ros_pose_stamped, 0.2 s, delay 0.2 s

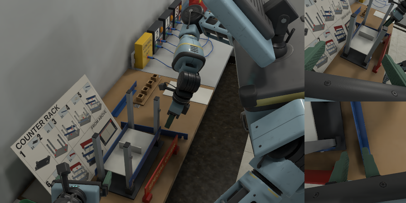R 362 -176 81, 32 7 -95, -15 -98 -12, 27. L 551 266 264, 5 -91 -40, -100 -5 -1, 110. Base. Camera 294 826 986, 10 -78 -62, -99 -13 -1
right_pose: {position: {x: 0.3618, y: -0.1757, z: 0.0808}, orientation: {x: -0.983, y: 0.082, z: -0.159, w: 0.048}}
right_gripper: {position: 0.0267}
left_pose: {position: {x: 0.5506, y: 0.2660, z: 0.2644}, orientation: {x: 0.606, y: -0.579, z: 0.398, w: 0.374}}
left_gripper: {position: 0.1100}
base: {forward: 0.0000, left: 0.0000, turn_left: 0.000}

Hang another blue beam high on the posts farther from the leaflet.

right_pose: {position: {x: 0.3677, y: -0.1889, z: 0.0608}, orientation: {x: -0.983, y: 0.078, z: -0.159, w: 0.047}}
left_pose: {position: {x: 0.5508, y: 0.2661, z: 0.2640}, orientation: {x: 0.606, y: -0.578, z: 0.398, w: 0.374}}
base: {forward: -0.0001, left: -0.0001, turn_left: 0.000}
